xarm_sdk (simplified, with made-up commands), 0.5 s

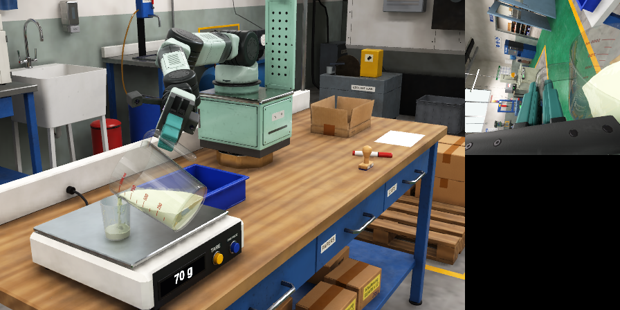R 787 367 311, 82 53 -23, 6 -46 -89, 9. Camera 1499 1014 574, -78 -55 -29, -58 82 -1
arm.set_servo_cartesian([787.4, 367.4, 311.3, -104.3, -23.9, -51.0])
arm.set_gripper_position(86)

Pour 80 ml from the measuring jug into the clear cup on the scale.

arm.set_servo_cartesian([787.2, 366.2, 313.9, -103.6, -23.6, -51.2])
arm.set_gripper_position(3)
